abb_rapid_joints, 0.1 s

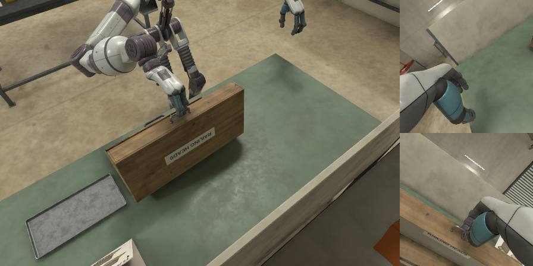R joints 82 62 -30 99 55 -69 22, 833 -467 344, 30 -1 -95, 95 2 30, 2, tips 22 47 153, 30 68 154, 5 69 155. L joints 87 63 -41 124 62 -92 49, 662 296 301, 0 -1 -100, -100 -1 0, 60, tips 21 -18 153, 30 -98 155, 6 -99 155. Torso joints 446. Base. Camera 1421 -769 1056, -51 33 -79, 58 81 -4
T_ROB_R: MoveAbsJ [81.5,61.6,-30.4,99.0,55.0,-68.6,22.4], vmax, fine, tool0;
T_ROB_R: g_MoveTo 1.5;
T_ROB_R: Set_thumb [21.7,46.7,153.0];
T_ROB_R: Set_index [29.5,68.4,154.4];
T_ROB_R: Set_middle [5.1,68.8,154.9];
T_ROB_L: MoveAbsJ [87.1,63.2,-41.3,124.0,61.8,-91.9,48.8], vmax, fine, tool0;
T_ROB_L: g_MoveTo 60.0;
T_ROB_L: Set_thumb [21.1,-17.8,153.4];
T_ROB_L: Set_index [29.8,-97.8,154.8];
T_ROB_L: Set_middle [6.0,-98.6,154.6];
Set_torso [445.9];
Set_base [0.0,0.0,0.0];

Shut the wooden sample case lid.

T_ROB_R: MoveAbsJ [76.7,65.9,-27.8,104.5,55.2,-65.0,26.0], vmax, fine, tool0;
T_ROB_R: g_MoveTo 0.0;
T_ROB_R: Set_thumb [24.6,71.9,142.7];
T_ROB_R: Set_index [29.0,52.2,147.4];
T_ROB_R: Set_middle [6.3,60.3,150.5];
T_ROB_L: MoveAbsJ [87.0,63.3,-41.3,124.1,61.8,-91.8,48.9], vmax, fine, tool0;
T_ROB_L: Set_thumb [21.3,-18.2,153.3];
T_ROB_L: Set_index [29.7,-97.2,154.8];
T_ROB_L: Set_middle [6.0,-98.7,154.5];
Set_base [0.0,-0.1,0.0];
